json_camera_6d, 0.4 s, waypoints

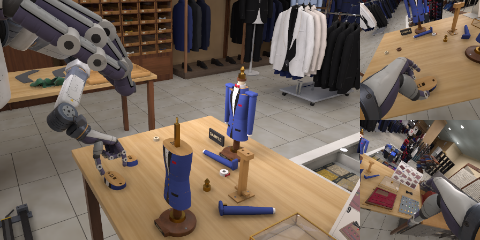R -104 -12 254, 31 82 49, 88 -44 16, 96, tips 15 -12 123, 21 106 124, 4 106 125, -13 107 122, -28 104 102. L -216 151 1021, 27 96 6, -78 25 -58, 42, tips 15 -8 125, 15 -86 125, 6 -44 74, -10 -40 66, -22 -39 60. Camera 1458, 0 -92 -40
{"right": {"position": [-0.104, -0.012, 0.254], "rotation": [-0.347, -0.378, 0.858, 0.883, -0.439, 0.164], "gripper": 0.096, "thumb": [0.015, -0.012, 0.123], "index": [0.021, 0.106, 0.124], "middle": [0.004, 0.106, 0.125], "ring": [-0.013, 0.107, 0.122], "little": [-0.028, 0.104, 0.102]}, "left": {"position": [-0.216, 0.151, 1.021], "rotation": [0.568, -0.110, -0.815, -0.777, 0.253, -0.576], "gripper": 0.042, "thumb": [0.015, -0.008, 0.125], "index": [0.015, -0.086, 0.125], "middle": [0.006, -0.044, 0.074], "ring": [-0.010, -0.040, 0.066], "little": [-0.022, -0.039, 0.060]}}

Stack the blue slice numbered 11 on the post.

{"right": {"position": [-0.105, -0.012, 0.254], "rotation": [-0.347, -0.378, 0.858, 0.883, -0.439, 0.164], "gripper": 0.096, "thumb": [0.015, -0.012, 0.123], "index": [0.021, 0.106, 0.124], "middle": [0.004, 0.106, 0.125], "ring": [-0.013, 0.107, 0.122], "little": [-0.028, 0.104, 0.102]}, "left": {"position": [-0.215, 0.174, 1.030], "rotation": [0.566, -0.103, -0.818, -0.783, 0.245, -0.572], "gripper": 0.038, "thumb": [0.015, -0.013, 0.125], "index": [0.015, -0.081, 0.125], "middle": [0.006, -0.043, 0.074], "ring": [-0.010, -0.040, 0.066], "little": [-0.021, -0.039, 0.059]}}
